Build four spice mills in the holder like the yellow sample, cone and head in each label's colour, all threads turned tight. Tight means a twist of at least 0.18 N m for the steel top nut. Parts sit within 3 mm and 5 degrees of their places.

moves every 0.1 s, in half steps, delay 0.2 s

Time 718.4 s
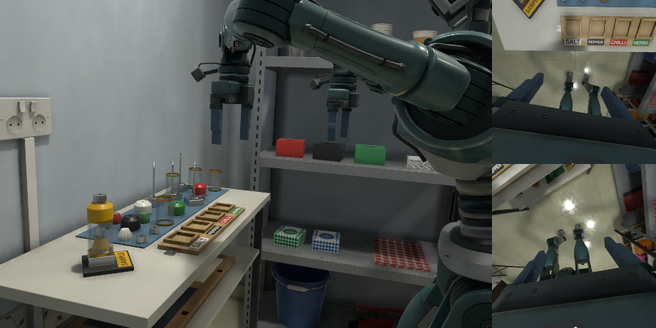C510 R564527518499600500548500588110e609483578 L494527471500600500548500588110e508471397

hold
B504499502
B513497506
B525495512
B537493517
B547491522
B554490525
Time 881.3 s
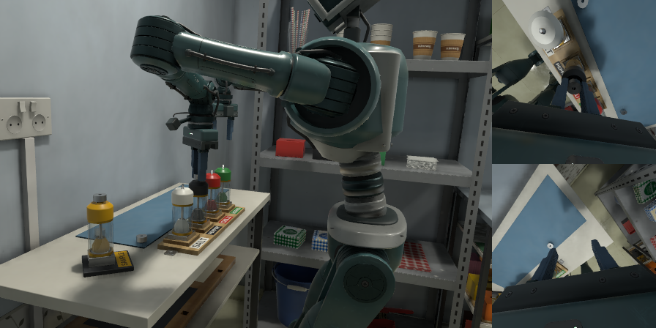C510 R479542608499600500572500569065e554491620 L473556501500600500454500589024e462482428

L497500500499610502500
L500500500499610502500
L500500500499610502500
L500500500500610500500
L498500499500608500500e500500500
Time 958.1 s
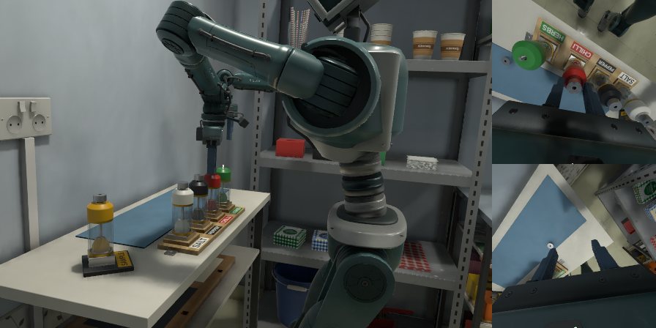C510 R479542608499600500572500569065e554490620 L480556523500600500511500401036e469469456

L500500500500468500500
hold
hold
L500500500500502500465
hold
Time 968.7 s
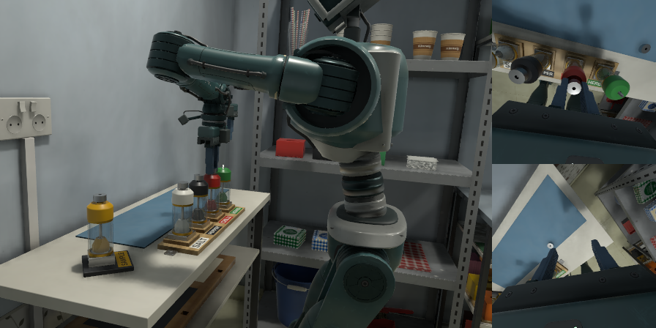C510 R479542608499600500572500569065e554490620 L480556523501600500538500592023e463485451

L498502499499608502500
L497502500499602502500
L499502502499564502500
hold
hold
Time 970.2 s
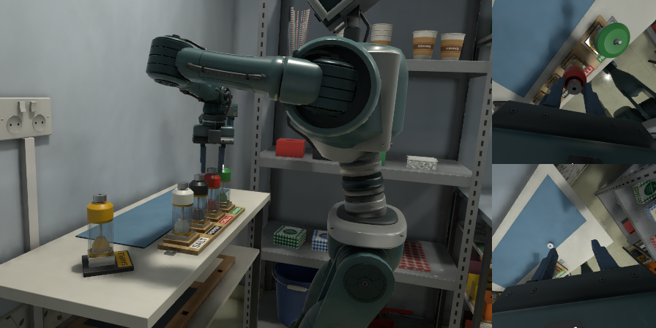C510 R479542608499600500572500569065e554491620 L480556523500600500596500527036e463486451

L500500500500392500500
L500500500500390500500
L500500500502390501500
L500498500502390501500e503486502
L500500500501392498500
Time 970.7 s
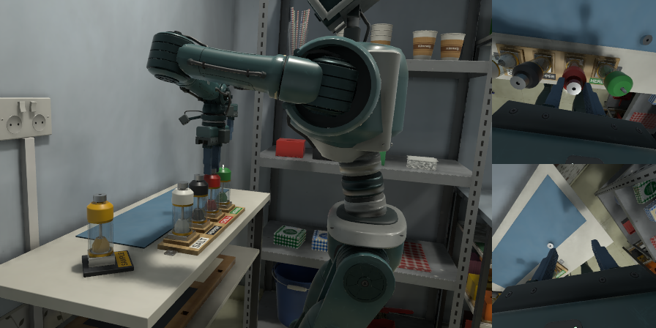C510 R479542608499600500572500569065e554490620 L480557523500600500529500596036e463485452

L502500501501390498500
L500500500500390500500
L500500500500392500500e503484502
L500500500502392501500
L500500500502390501500
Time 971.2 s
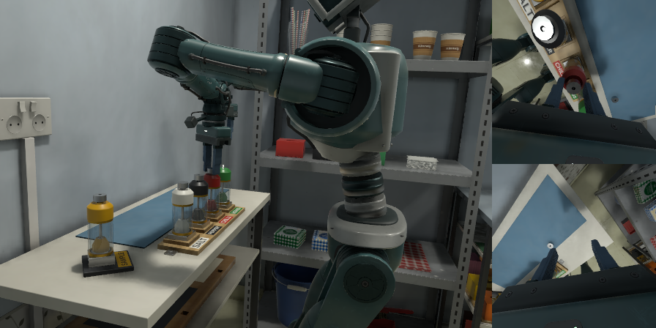C510 R479542608499600500572500569065e554491620 L480556523500600500432500573036e464482452

L500500500501390498500
L500500500501390498500
L500500500500390500500e506480505
L500500500500390500500
L500498500500392500500
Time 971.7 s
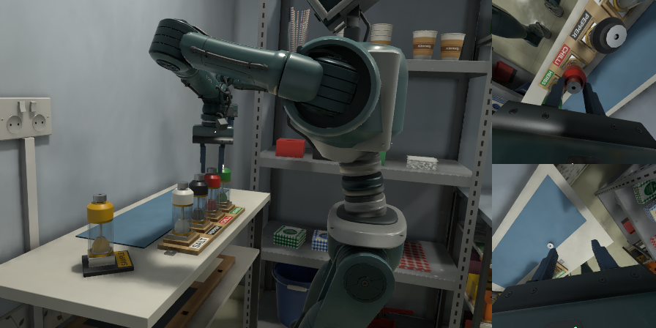C510 R479542608500600500572500569065e554490620 L480557523500600500403500477036e465478453

L500500500500392500500
L500500500502392501500
L500500500500390500500e509476507
L500500500501390498500
L500500500500390500500
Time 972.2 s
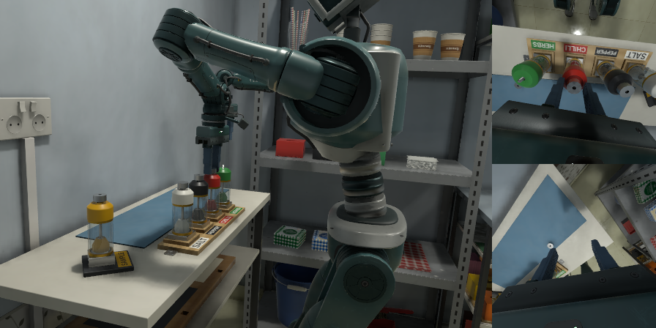C510 R479542608500600500572500569065e554491620 L480556523500600500470500405036e467474454

L500500500500392500500
L500500500500402500500
L500498500500420500500
L500500500500446500500
hold
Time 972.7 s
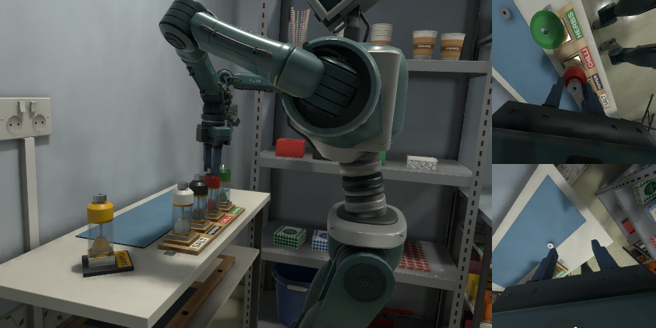C510 R479542608499600500572500569065e554491620 L480556523500600500563500422036e469468457

L500500500500496500500
hold
L500500500500500500464
hold
hold
hold
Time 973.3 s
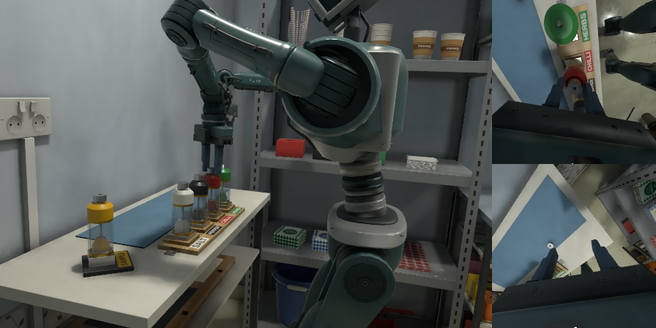C510 R479542608499600500572500569065e554491620 L480556523500600500575500434032e470466457

hold
hold
L500500500500526500500
L500500500500570500500
L500500500500598500500
L500500500500606500500
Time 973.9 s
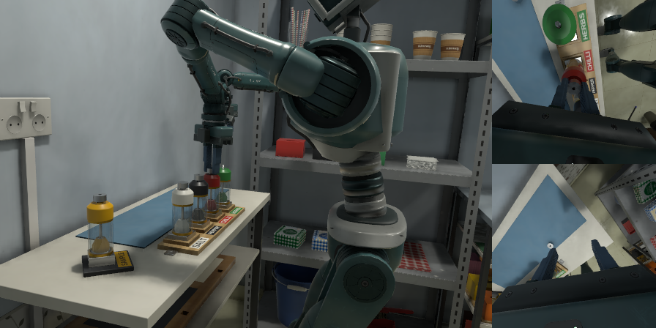C510 R479542608499600500572500569065e554491620 L480556523500600500570500428024e470467457

L500500500500610500500
L500502500499610502500
L500502500499610502500
L498502499499610502500e495514496
L497502500499608502500
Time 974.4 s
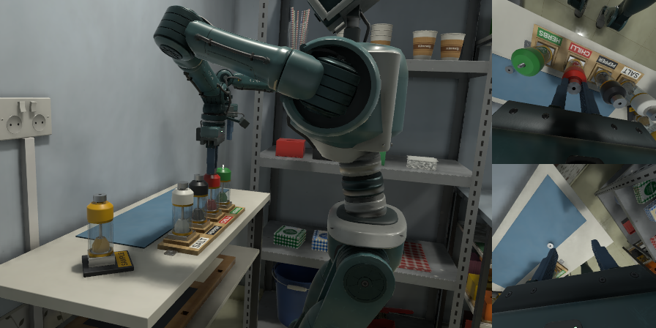C510 R479542608499600500572500569065e554491620 L480556523500600500478500403024e467473454

L497502500499608502500
L497502500499610502500
L497502500499610502500
L497502500499610502500
L497502500499608502500e497510498
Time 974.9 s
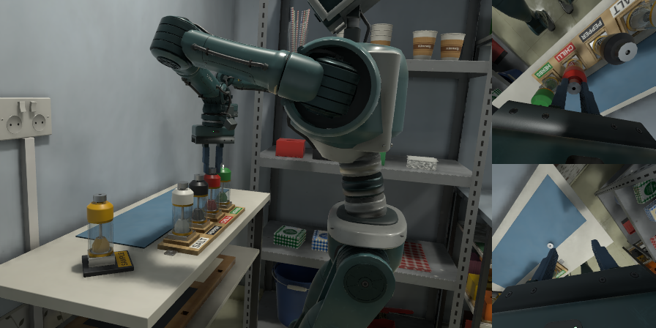C510 R479542608499600500572500569065e554491620 L480556523501600500404501471023e465478453

L497502500500610503500
L497502500500610503500
L499502502500608503500
L499502502499608502500
L499502502499610502500e498506499
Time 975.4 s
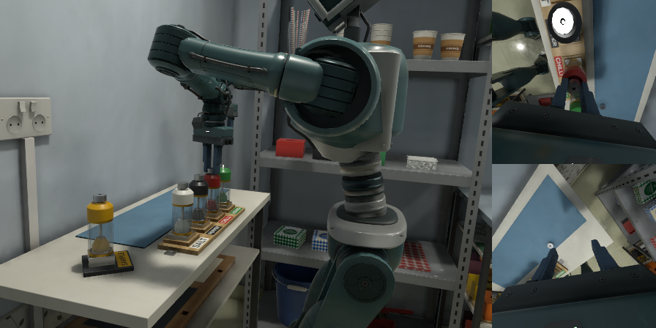C510 R479542608499600500572500569065e554491620 L480556523501600500427501568024e464482452

L500502500500610500500
L500502500500610500500
L500502500499610502500
L499502502499610502500
L499502502499610502500e500502500
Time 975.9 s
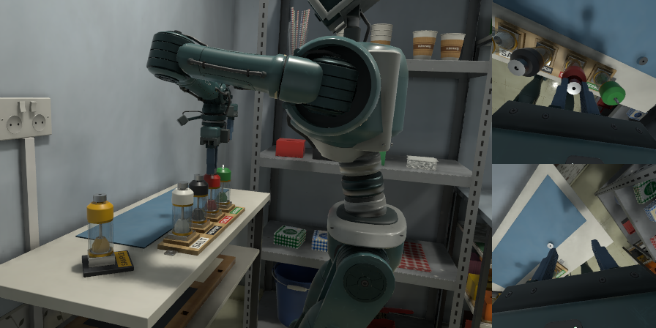C510 R479542608499600500572500569065e554490620 L480557523501600500522500598023e463485451

L500502500500608500500
L500502500500608503500
L500502500500586503500
L499502502499540502500
L497502500500510500500
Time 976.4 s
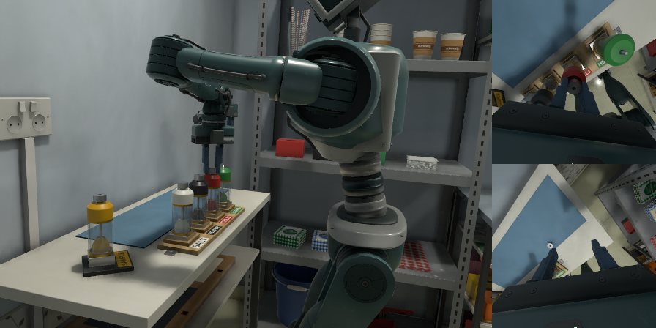C510 R479542608500600500572500569065e554491620 L480557523500600500595500530023e463487451

hold
hold
L500502500499500502513
hold
hold
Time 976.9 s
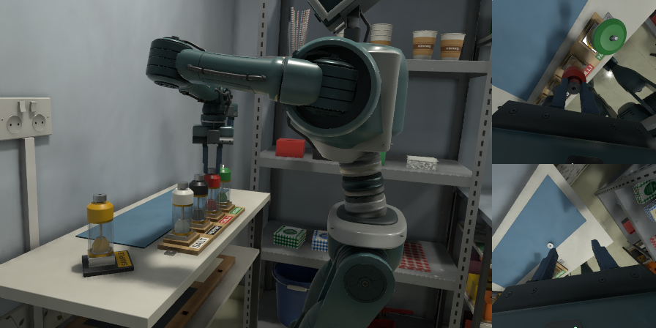C510 R479542608499600500572500569065e554491620 L480557523501600500599499512023e463487451

hold
L500498500502496501500
L500498500502472501500
L500500500500444500500
L500500500500418500500e502490504
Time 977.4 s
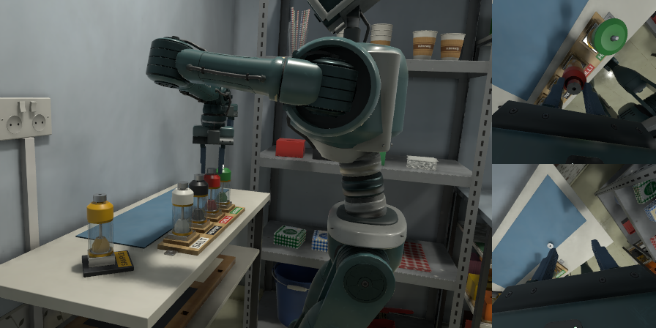C510 R479542608499600500572500569065e554491620 L480557523500600500599500513036e463487451

L500500500501400498500
L502500501501392498500
L500500500500390500500
L500500500500390500500e503484502
L500500500500390500500
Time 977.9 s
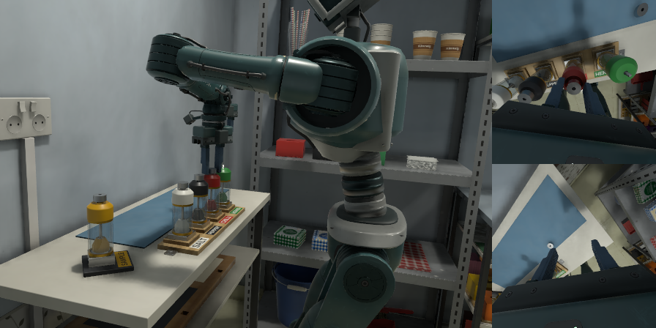C510 R479542608499600500572500569065e554490620 L480557523500600500560500580036e463485451

L500500500502392501500
L500500500502390501500
L500500500501390498500
L500500500501390498500
L500500500502392501500
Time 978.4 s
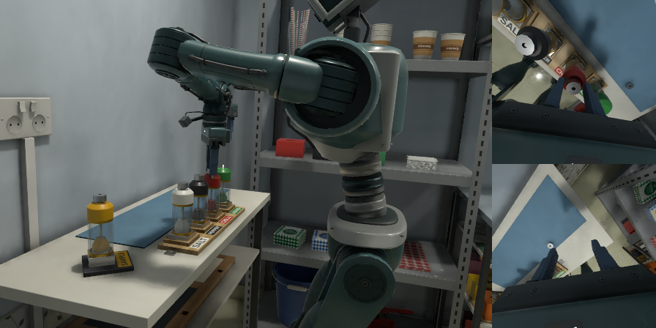C510 R479542608500600500572500569065e554491620 L480557523500600500461500592036e464482452

L500500500500392500500e505480504
L500500500500390500500
L499498502502390501500
L500500500501392498500
L500500500501392498500
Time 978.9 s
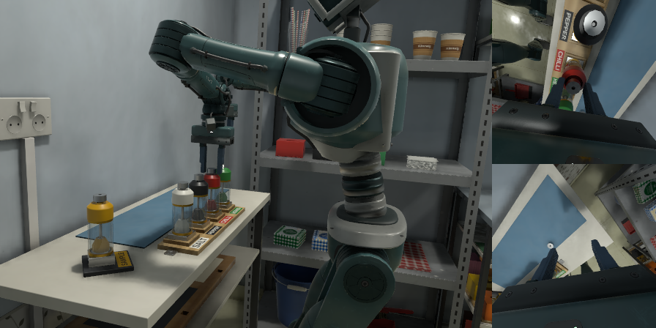C510 R479542608499600500572500569065e554491620 L480557523500600500401500512036e465479453

L500500500500390500500
L500500500500390500500
L500500500500390500500e508478506
L500500500500392500500
L500500500500406500500
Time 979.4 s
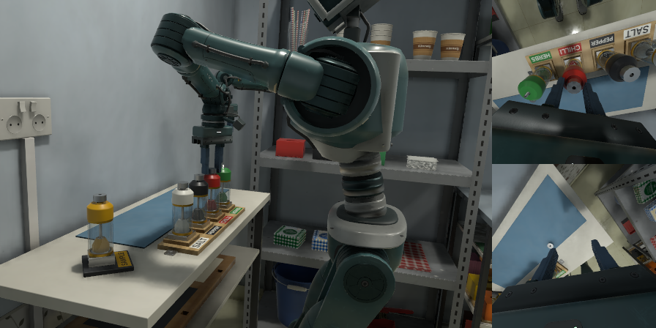C510 R479542608499600500572500569065e554491620 L480557523500600500439500421036e466476454

L500500500500426500500
L500500500500456500500
hold
L500500500500498500500
L500500500500500500464
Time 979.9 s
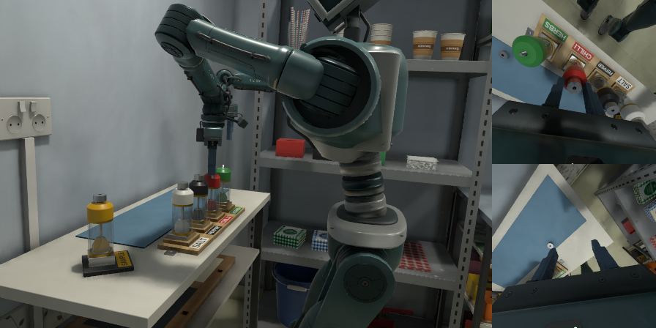C510 R479542608499600500572500569065e554491620 L480557523500600500512500401036e468471455

hold
hold
hold
L500500500500504500500
L500500500500538500500
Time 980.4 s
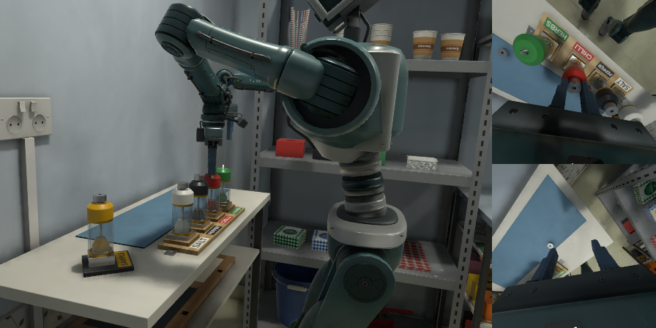C510 R479542608499600500572500569065e554491620 L480557523500600500513500401024e468471455

L500500500500576500500
L500500500500598500500
L500500500500606500500
L500500500499608502500
L500500500499610502500e497510498
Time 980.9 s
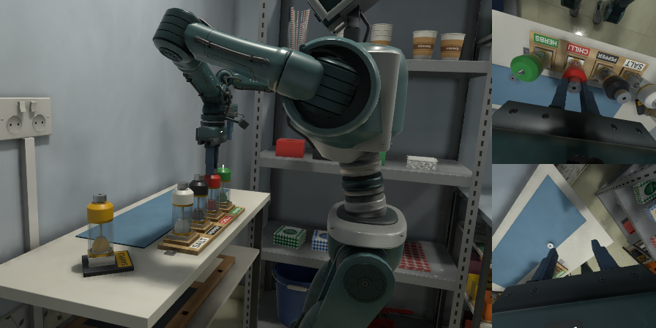C510 R479542608499600500572500569065e554491620 L480557523500600500464500407023e466474454

L500500500499610502500
L498500499499610502500
L498500499499610502500
L498500499499608502500
L498500499499608502500
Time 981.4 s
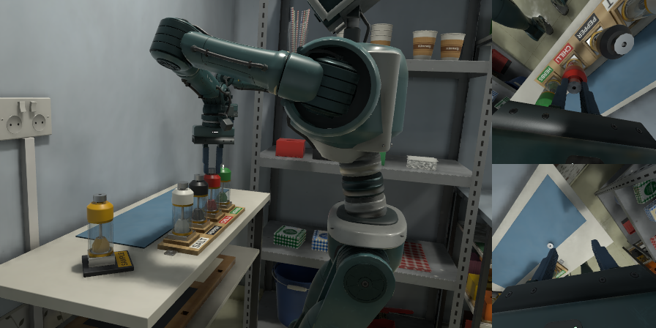C510 R479542608499600500572500569065e554491620 L480557524501600500401501484023e465479453

L498500499499610502500e498506499
L497500500499610502500
L497500500499610502500
L497500500500610503500
L497500500502610501500
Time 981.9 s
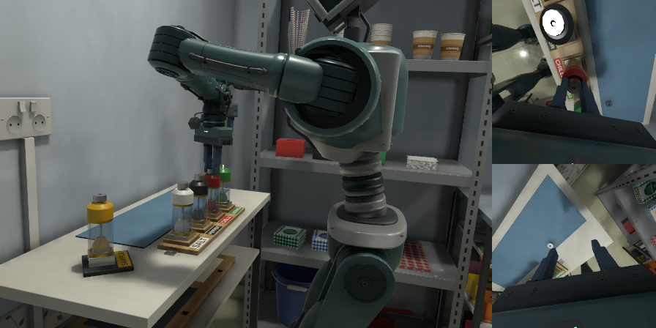C510 R479542608499600500572500569065e554491620 L480557523501600500436501577023e464482452

L499500502500610500500
L500502500499608502500e500502503
L500502500500610503500
L500502500499610502500
L499502502499606502500
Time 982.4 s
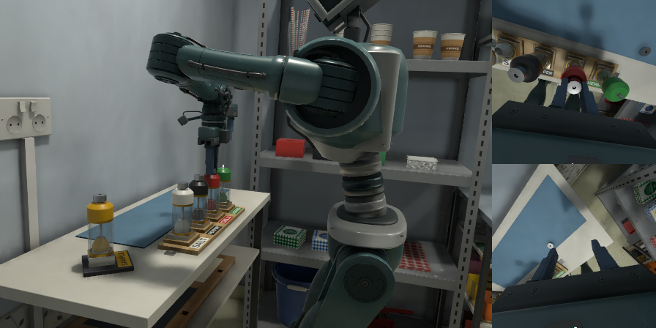C510 R479542608499600500572500569065e554491620 L480557523501600500534500594023e463485452

L498502499499596502500
L500502500500564500500
hold
hold
L500500500499502502500
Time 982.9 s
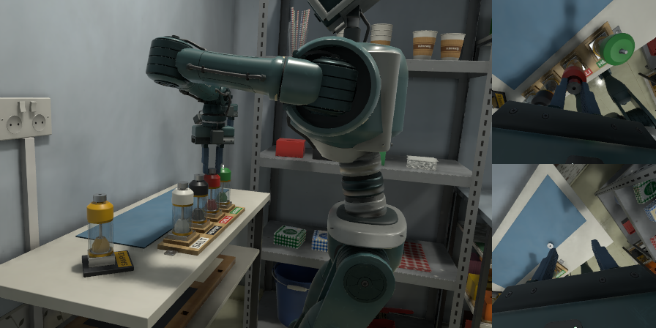C510 R479542608499600500572500569065e554491620 L480557523500600500594500535026e463487451

L498500499499502502511
hold
L500500500
hold
hold
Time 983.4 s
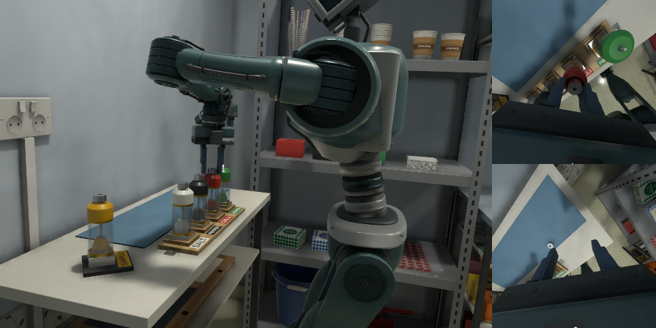C510 R479542608499600500572500569065e554491620 L480557523500600500594500533036e463487451

hold
R494506485500494500477 L500478500
R489518469500488500500 L498458496
R486536453500480500500 L489458479500494500500
R484554446500472500500 L477468459500488500500
R482560448500468500500 L464474433500478497500e494482427
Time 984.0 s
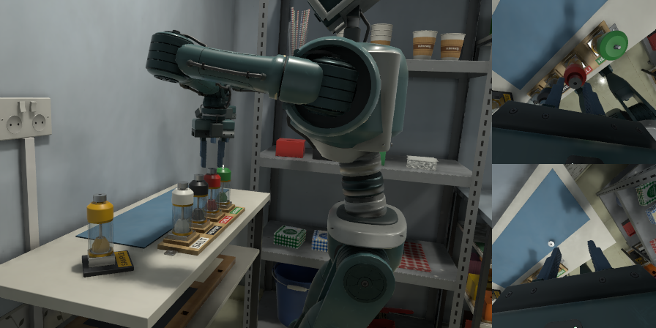C510 R477545603499600500568500574047e552491619 L479551522500600500594500533036e463484450

R483556454500468500500 L456480414498470499500e498480409
R485552455500466500500e467512490 L454486410500466500500
R486554456500466500500e469510488 L454488416500464500500
R487556459499466502500 L456490420500464500500
R487558459499468502500 L460492425500464500500
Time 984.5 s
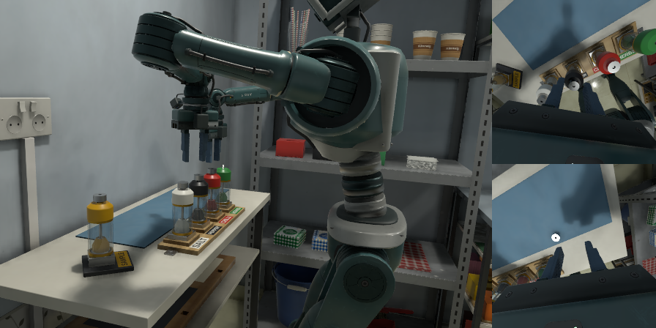C510 R473561589500600500542500591042e544495617 L468545502500600500583500556036e463480430

R485564458500468500500 L462492429500462500500
R485566458500470500500 L462492432498462499500
R489556466500480500500 L462494432498464499500
R495538481500488500500 L464494433500464500500
R497520490 L464494433499462502500e524498450
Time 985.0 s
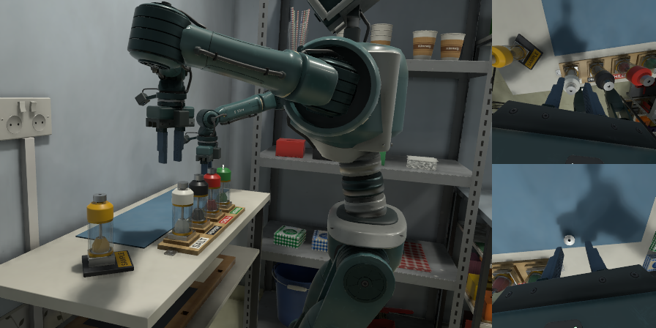C510 R469578578500600500513500599042e534502612 L457543482500600500558500582036e467480409

L464496433499462502500e527496450
L464496433500464500500
L463496430500464500500
L461496426500462500500
L460496425500462500500
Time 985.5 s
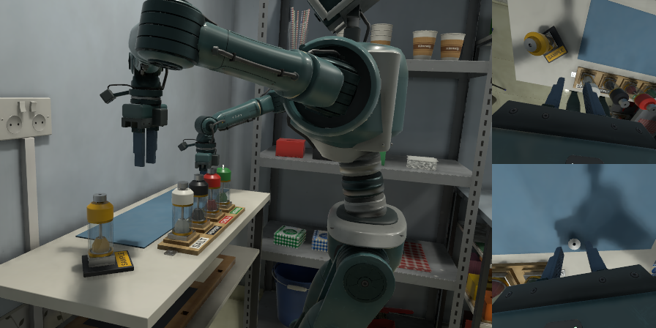C510 R468582576500600500509500600042e532504610 L447541463500600500526500597036e474481394

L458496421498464499500
L454498416498464499500
L452500412500466500500e526506470
L453502414499472502500e521506476
L462506432499480502500e515504484
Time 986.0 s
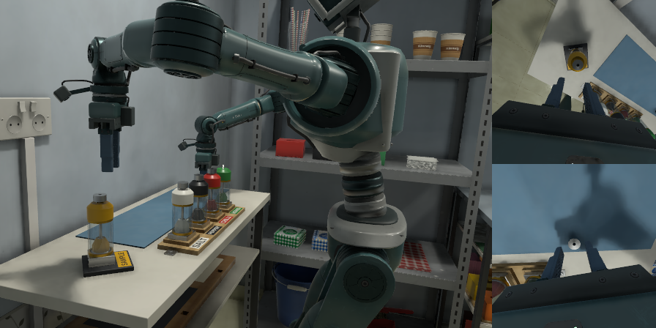C510 R468582576500600500510500600042e532504610 L435541441501600500490500599036e481484383

L476512453500488500500
L487508477500494500500
hold
hold
hold
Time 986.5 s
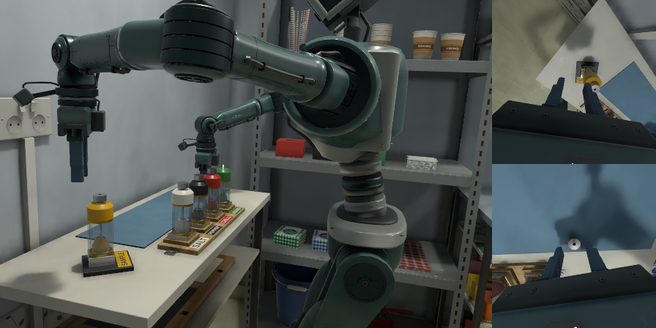C510 R468582576500600500510500600042e532504610 L427542427500600501476500597036e485485379

hold
R500510500500498500500
R500522500
R499528502500498500500
R500530500
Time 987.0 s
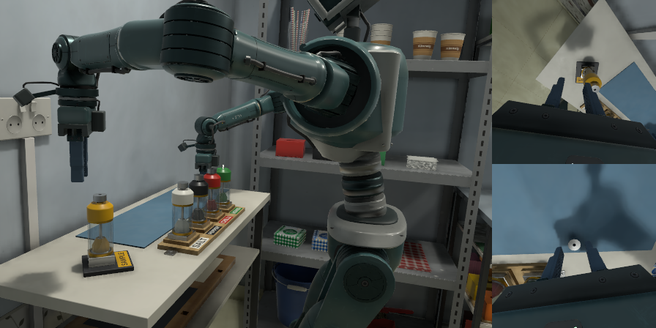C510 R468583576500600500509500600042e532505610 L427542427500600500476500597036e485485379

R500524500
R500514500
hold
hold
R500500500500500500460
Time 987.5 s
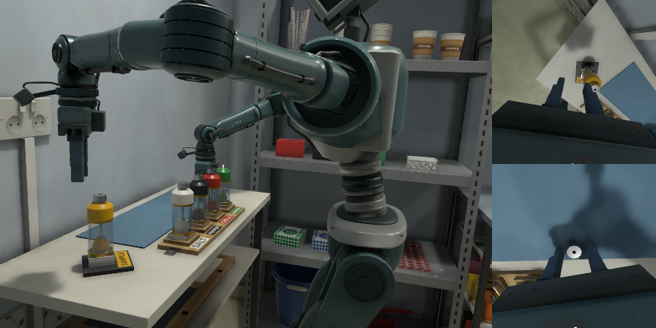C510 R468589576500600500508500600042e531508609 L427542427500600500476500597036e485485379

R500500500500500500460
R500500500500500500464
hold
hold
hold
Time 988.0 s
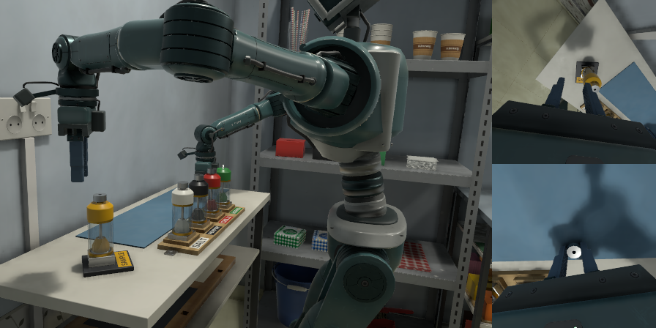C510 R468589576500600500508500600025e531508609 L427542427500600500476500597036e485485379

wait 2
R500474500
R501448498500498500500
R503422490500490500500
R509406476500480500500
R515404461500472500500
R523414445498466499500
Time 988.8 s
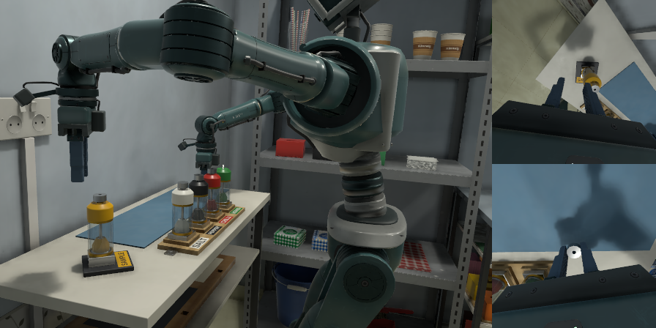C510 R468579575500600500505500600025e532503611 L427542427500600500476500597036e485485379

R528422433498464499500e489462494 Le500500500
R531432425500464500500
R533442419500466500500
R534454418498472499500
R528476435498480499500
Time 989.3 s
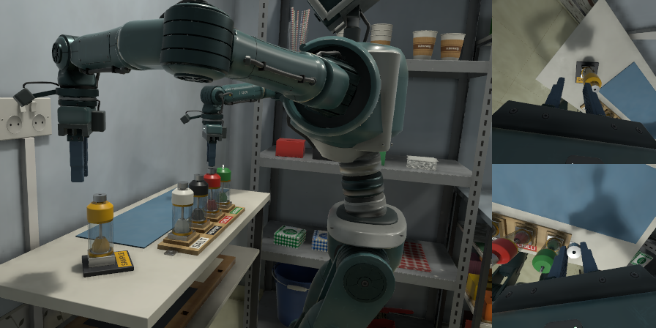C510 R475556559499600500474500596025e531493610 L427542427500600500476500597036e485485379

R517494455500488500500
R510500477
hold
R500500500498500499500
hold
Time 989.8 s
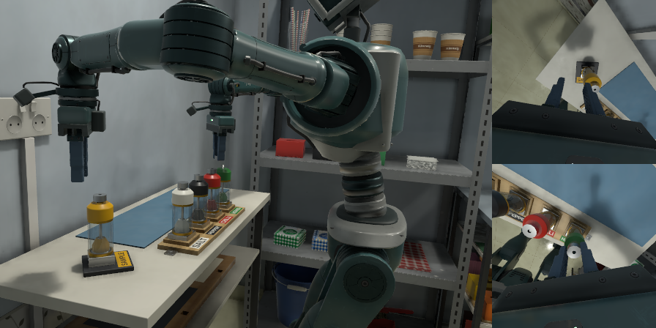C510 R482549544500600500458500591025e525490606 L427542427500600500476500597036e485485379

hold
hold
R508502503
R515504507
R515506507
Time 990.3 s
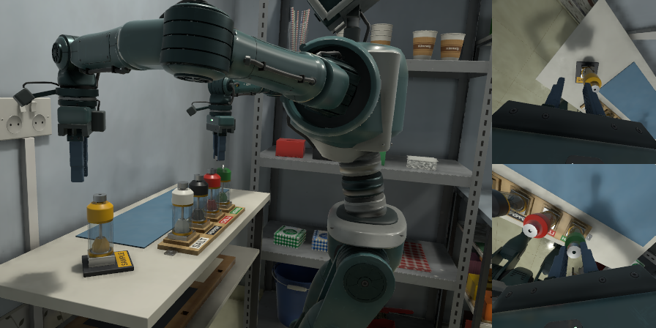C510 R482549544500600500458500591025e525490606 L427542427500600500476500597036e485485379

R511508506
R505508504
R502508501
R500508500
R500508500
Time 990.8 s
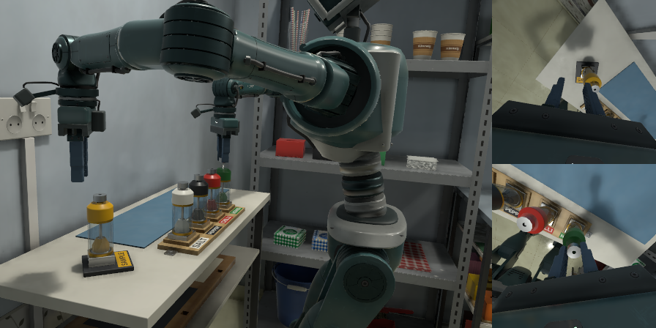C510 R485551546500600500458500591025e527491608 L427542427500600500476500597036e485485379

R500508500
R500508500
R500510500
R500510500
hold
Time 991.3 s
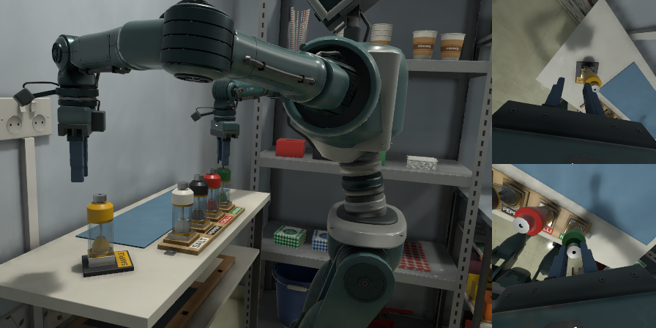C510 R485554546500600500458500591025e527492608 L427542427500600500476500597036e485485379

hold
R500502500500544500500e502492501
R500502500500588500500
R500502500500604500500
R500502500500608500500
